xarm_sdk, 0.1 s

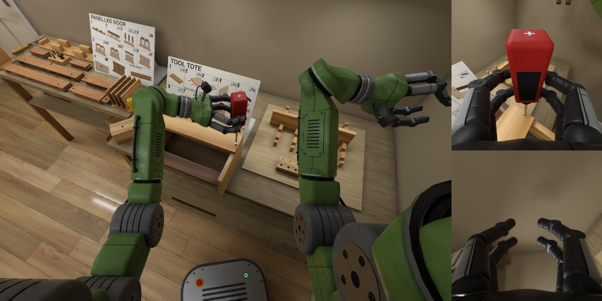R 376 -503 1238, -27 -95 -13, 3 13 -99, 36, tips 19 -26 147, 18 26 146, -18 26 147, -18 -26 147. L 533 -107 1094, 0 -94 -34, -100 0 1, 35, tips 19 25 146, 18 -25 145, -18 -25 145, -18 26 146. Base. Camera 104 -10 1560, 55 -7 -83, -13 -99 0
right.set_servo_cartesian([376.4, -502.7, 1237.6, -97.7, -0.4, 164.2])
right.set_gripper_position(242)
right.move_thumb(18.8, -25.8, 146.7)
right.move_index(18.4, 26.1, 146.4)
right.move_middle(-18.4, 26.4, 146.8)
right.move_ring(-18.4, -25.7, 147.0)
left.set_servo_cartesian([533.3, -106.8, 1094.4, 178.3, -70.3, -88.4])
left.set_gripper_position(233)
left.move_thumb(19.0, 25.4, 146.4)
left.move_index(18.4, -25.1, 145.1)
left.move_middle(-18.4, -24.8, 144.6)
left.move_ring(-18.4, 25.8, 146.4)
base.move(0.0, 0.0, 0.0)

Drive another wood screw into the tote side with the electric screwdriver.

right.set_servo_cartesian([376.3, -502.5, 1237.7, -97.7, -0.4, 164.2])
right.set_gripper_position(243)
right.move_thumb(18.8, -25.9, 146.8)
right.move_index(18.4, 26.1, 147.1)
right.move_middle(-18.4, 26.3, 146.8)
right.move_ring(-18.4, -25.6, 147.0)
left.set_servo_cartesian([532.7, -106.2, 1091.5, 178.3, -70.3, -88.4])
left.set_gripper_position(133)
left.move_thumb(18.6, -12.6, 126.4)
left.move_index(17.4, 24.8, 115.1)
left.move_middle(-19.4, 25.1, 112.6)
left.move_ring(-19.4, -24.2, 116.4)
base.move(0.0, -0.3, 0.0)
